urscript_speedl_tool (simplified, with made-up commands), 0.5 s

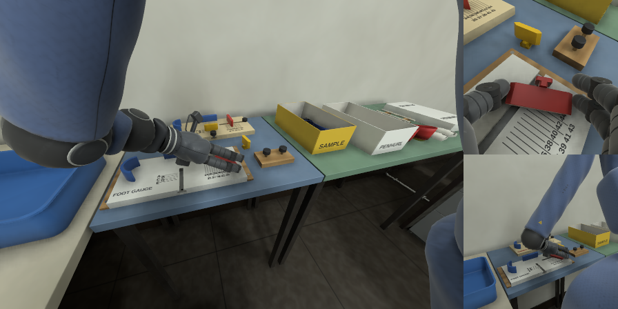R -21 288 388, 61 60 52, 70 -11 -70, 82, tips 0 -53 177, 15 50 178, -15 54 178. Base. Camera 335, 0 59 81, 100 0 0

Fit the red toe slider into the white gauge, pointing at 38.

speedl(in_tool([0.031, 0.011, -0.021, 0.00, -0.59, 0.08]), a=5)
rq_move(142)
set_thumb([0.000, 0.000, 0.000])
set_index([0.000, 0.000, 0.000])
set_middle([0.000, 0.000, 0.000])
set_base([0.000, 0.000, 0.000])
